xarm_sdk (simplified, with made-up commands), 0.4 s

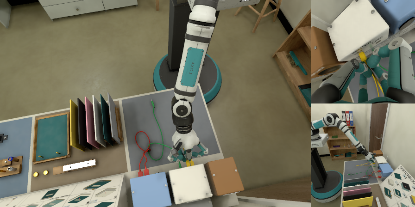R 780 -281 106, 66 0 -75, -75 0 -66, 19, tips 0 21 117, 26 -8 108, 10 13 150, -9 13 149, -26 -8 108. Base. Camera 867 -400 927, -40 4 -91, 19 98 -4
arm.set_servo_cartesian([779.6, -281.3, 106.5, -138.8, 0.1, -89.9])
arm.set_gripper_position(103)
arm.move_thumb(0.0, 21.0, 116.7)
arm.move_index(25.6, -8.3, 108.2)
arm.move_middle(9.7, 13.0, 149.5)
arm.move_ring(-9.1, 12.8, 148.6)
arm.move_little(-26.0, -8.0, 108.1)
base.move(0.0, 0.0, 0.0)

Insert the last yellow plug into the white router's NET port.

arm.set_servo_cartesian([777.3, -282.2, 102.3, -138.1, 0.2, -89.7])
arm.set_gripper_position(2)
arm.move_thumb(0.0, 21.0, 116.6)
arm.move_index(25.8, -8.2, 108.6)
arm.move_middle(3.3, 7.4, 146.7)
arm.move_ring(-1.4, 6.2, 143.9)
arm.move_little(-26.1, -8.0, 108.0)
base.move(0.2, 0.0, 0.0)
